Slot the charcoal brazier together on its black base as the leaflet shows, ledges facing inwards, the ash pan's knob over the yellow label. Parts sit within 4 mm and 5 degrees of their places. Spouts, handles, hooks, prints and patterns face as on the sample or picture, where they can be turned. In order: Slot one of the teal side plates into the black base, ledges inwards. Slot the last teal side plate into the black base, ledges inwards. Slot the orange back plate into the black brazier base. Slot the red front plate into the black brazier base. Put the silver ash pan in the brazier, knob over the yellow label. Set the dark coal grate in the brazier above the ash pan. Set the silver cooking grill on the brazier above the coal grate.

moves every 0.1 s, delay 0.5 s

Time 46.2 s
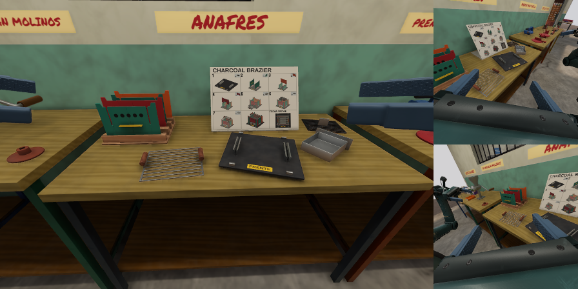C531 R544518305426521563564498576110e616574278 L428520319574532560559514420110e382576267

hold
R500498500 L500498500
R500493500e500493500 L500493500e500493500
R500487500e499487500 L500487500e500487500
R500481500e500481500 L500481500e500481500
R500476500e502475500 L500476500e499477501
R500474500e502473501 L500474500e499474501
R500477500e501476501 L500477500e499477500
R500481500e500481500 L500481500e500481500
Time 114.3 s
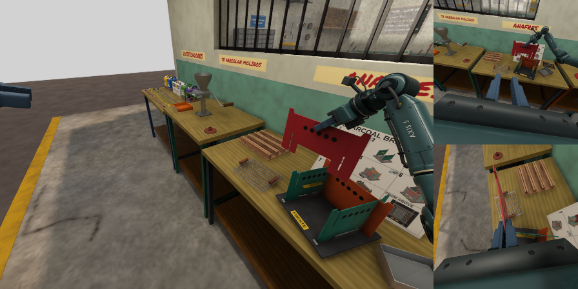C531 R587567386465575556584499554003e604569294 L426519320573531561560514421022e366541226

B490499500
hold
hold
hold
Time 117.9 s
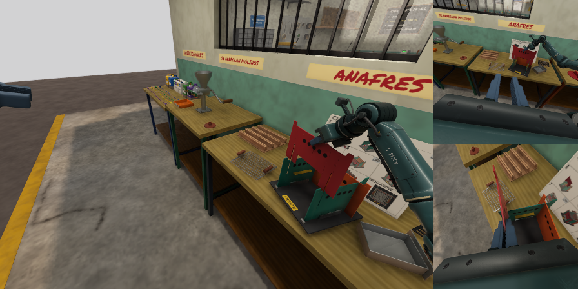C531 R589584387483575564596499527003e605579286 L426519320573531561560514421022e366541225

R500517498
R500514499
R500516499
R499520499
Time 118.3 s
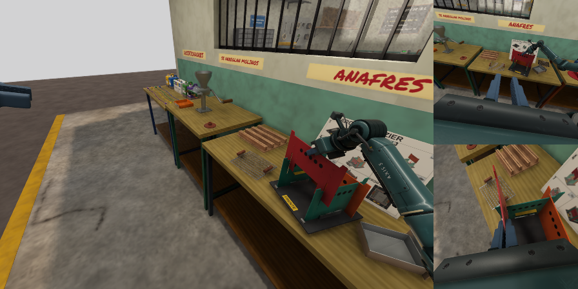C531 R588596387482575564596499527003e604585283 L426519320573531561560514421022e366541225

R499523499
R500525498
R500523498
R500519499
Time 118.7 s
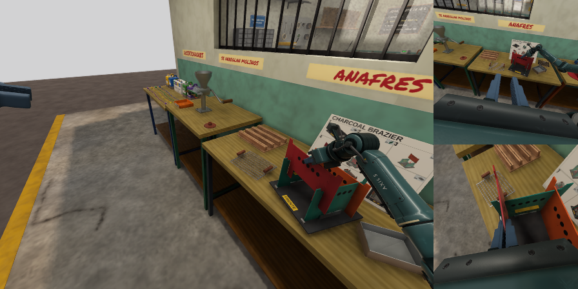C531 R589605387482575564596499527003e604588281 L426519320573531561560514421022e366541225

R500513499
R500508499
R500505499
R500502499
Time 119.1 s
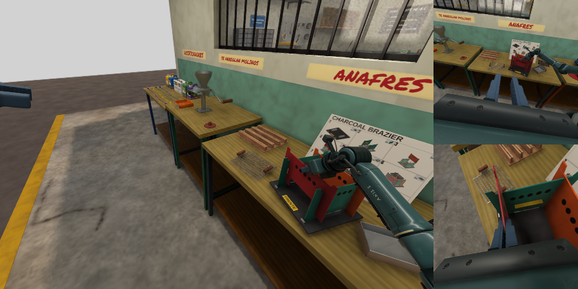C531 R588617387482574564596499527003e603592278 L426519320573531561560514421022e366541225

hold
hold
R500498499
hold
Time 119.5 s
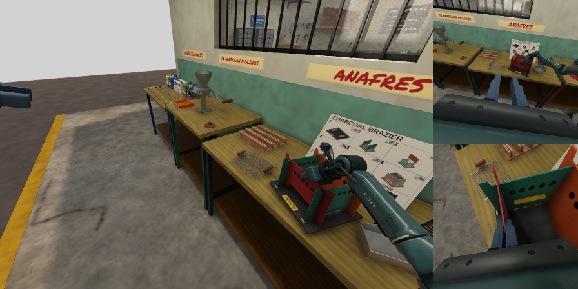C531 R588622387482575564596499527003e602593278 L426519320573531561560514421022e366541226

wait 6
R500498499500500500519
R500499500
hold
hold
hold
R499494499
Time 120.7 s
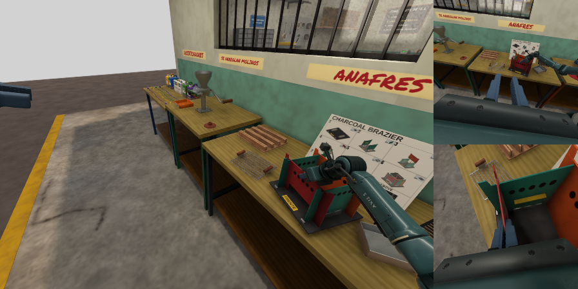C531 R588622387482575564596499527004e602593278 L426519320573531561560514421022e366541226

R499484499
R500471500
R501461500
R501459500
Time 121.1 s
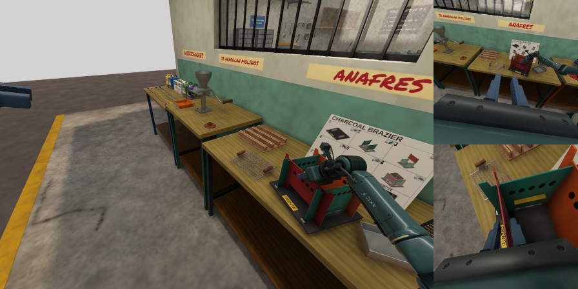C531 R589621387482575564596499527022e602593278 L426519320573531561560514421022e366541226

R500466500
R500479500
R500491500
hold
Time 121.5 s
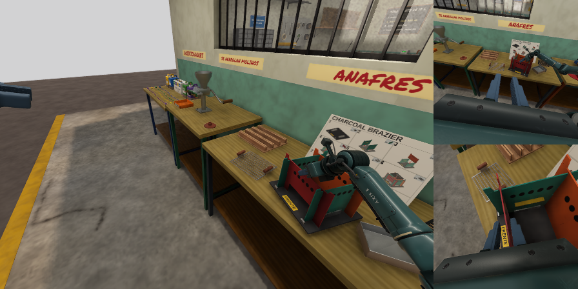C531 R588612387482575564596499527022e604589280 L426519320573531561560514421022e366541226

hold
hold
hold
R500501501
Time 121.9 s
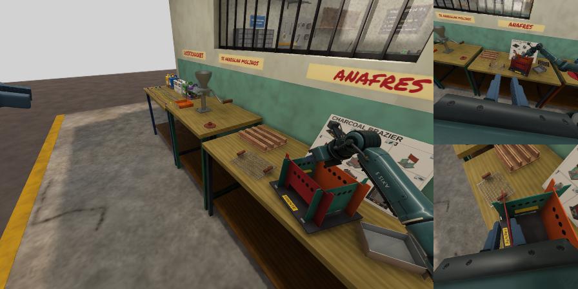C531 R589600387483575564596499527022e606585282 L426519320573531561560514421022e366541226

R500502501
hold
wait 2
B500499500
B498497500
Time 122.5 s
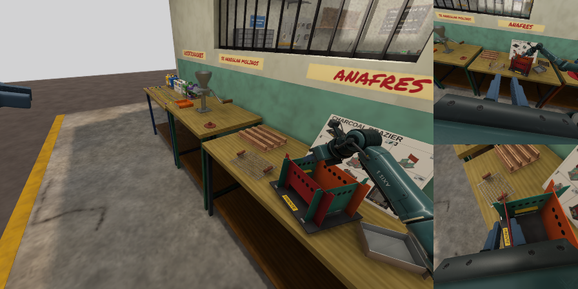C531 R589600387482575564596499527022e606585282 L426519320573531561560514421022e366541226

B497493500
B495490500
B494486500
B492483499
B491481499
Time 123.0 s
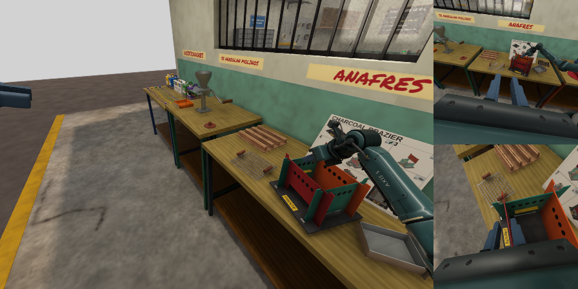C531 R589600387483575564596499527022e606586282 L426519320573531561560514421022e366541225

B490478500
B489475500
B487472499
B486470499
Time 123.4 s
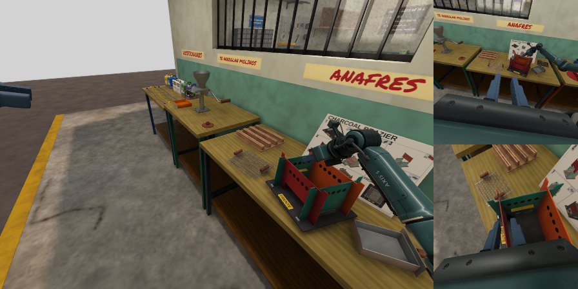C531 R589600387483575564596499527022e606586282 L426519320573531561560514421022e366541226

B485468499
B484467499
B484465499
B483464500
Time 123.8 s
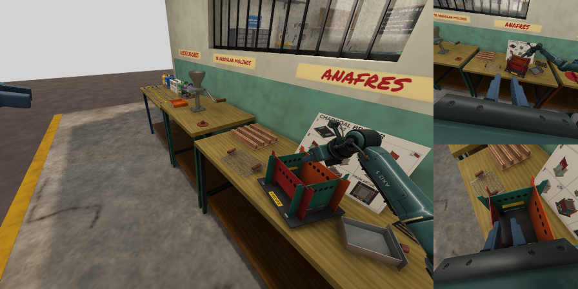C531 R589600387483575564596499527022e606586282 L426519320573531561560514421022e366541226

B483463500
B482462499
B482461499
B482461499
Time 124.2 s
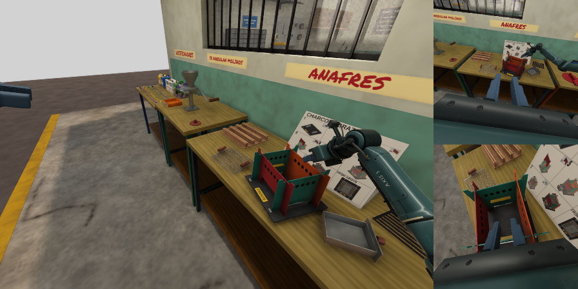C531 R589600387483575564596499527022e606586282 L426519320573531561560514421022e366541226

B482462499
B482462499
B483463499
B483463499
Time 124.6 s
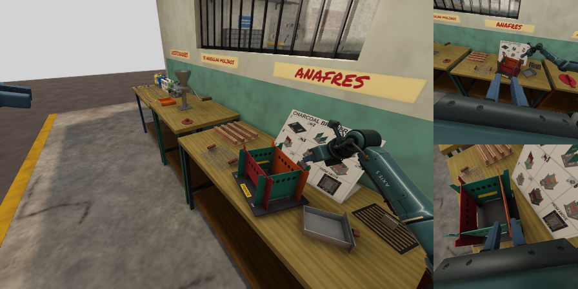C531 R589600387483575564596499527022e606586282 L426519320573531561560514421022e366541226

B484465499
B485467499
B486469499
B487471500
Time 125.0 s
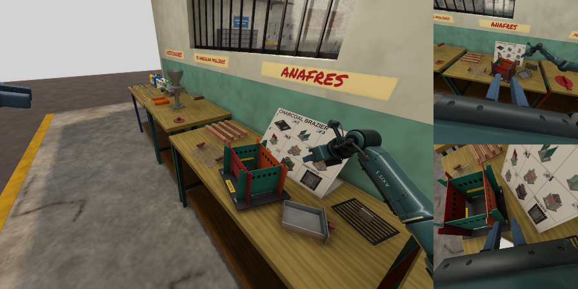C531 R589600387483575564596499527022e606586282 L426519320573531561560514421022e366541226

B487473500
B488475500
B490478499
B492481499
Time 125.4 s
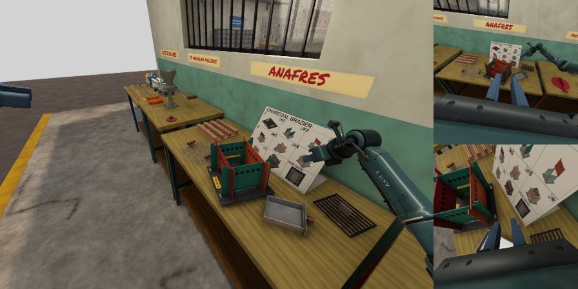C531 R589600387482575564596499527022e605586282 L426519320573531561560514421022e366541226

B493485500
B494488500
B495491500
B497494500
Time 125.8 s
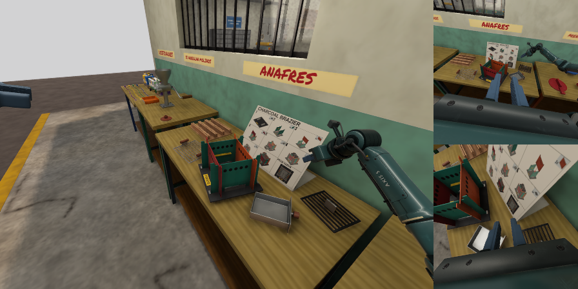C531 R589600387482575564596499527022e605586282 L426519320573531561560514421022e366541226

hold
hold
hold
hold
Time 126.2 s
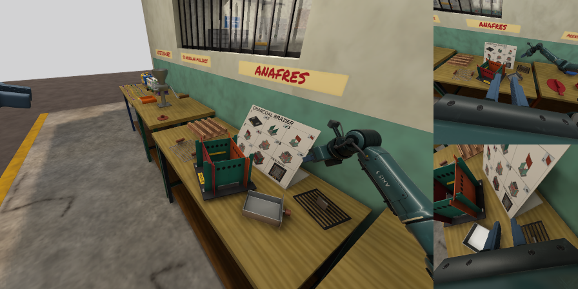C531 R589600387482575564596499527022e605586282 L426519320573531561560514421022e366541226

hold
hold
hold
R496506497499495500526
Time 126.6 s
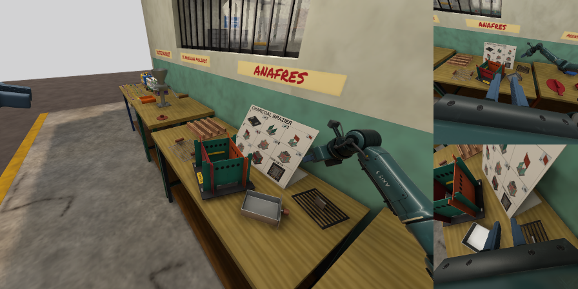C531 R589600387483575564596499527022e606586282 L426519320573531561560514421022e366541226

R492512494499490500500
R490518491499487499500
R488522489498485499500
R487523488498483499500
R487523488498482499500
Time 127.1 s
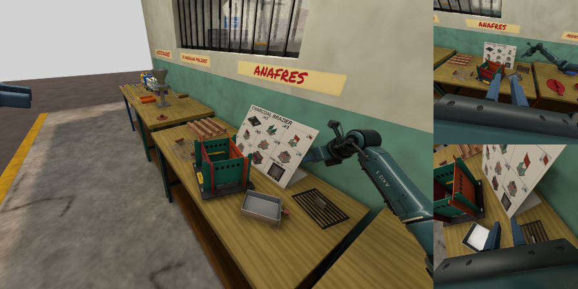C531 R588600387482575564596499528024e606586282 L426519320573531561560514421022e366541226

R487523488498483499500
R487524487498483499500
R487525487498483499500
R487525488498483498500
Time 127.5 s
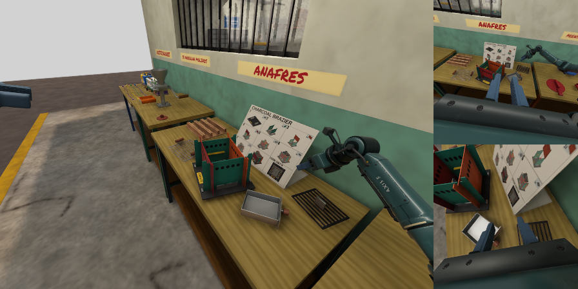C531 R584609383470577557588499548048e606588279 L426519320573531561560514421022e366541226

R488525488499483498500
R488526487499483498500
R488528487498483498500
R489527489499484498500
